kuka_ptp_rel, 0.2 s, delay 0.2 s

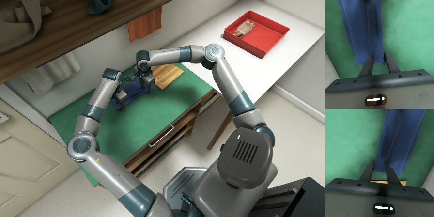R joints 107 23 -103 80 103 -85 -35, 703 -121 17, 7 0 -100, 100 0 7, 42. L joints 103 16 -95 73 98 -89 -33, 714 56 16, 7 0 -100, -100 0 -7, 42. Torso joints 456. Base. Camera 131 260 903, 38 -35 -85, -67 -74 0

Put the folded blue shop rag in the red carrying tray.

R: PTP_REL {A1 -0.16, A2 0.06, A3 -0.04, A4 0.16, A5 -0.15, A6 0.15, A7 0.10}
L: PTP_REL {A1 -0.13, A2 0.04, A3 -0.03, A4 0.03, A5 -0.10, A6 0.10, A7 -0.01}
